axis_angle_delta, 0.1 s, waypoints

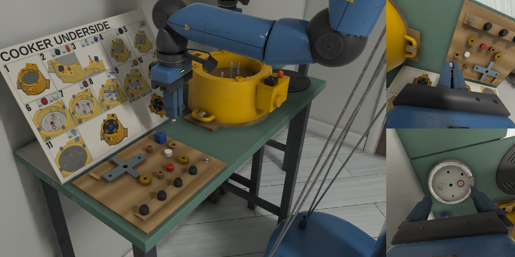R 549 -335 74, 0 0 -100, -98 21 0, 94. L 463 196 90, 1 0 -100, 8 100 0, 8. Base. Camera 89 840 520, 38 -75 -54, -89 -45 0

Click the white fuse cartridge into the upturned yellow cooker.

right position: 0.1 0.0 0.0; rotation: -0.67 -0.70 -0.26 0.3
left position: 1.7 -4.4 2.4; rotation: -0.06 0.11 -0.99 4.0; gripper: 0.0
base: 0.0 0.0 0.0
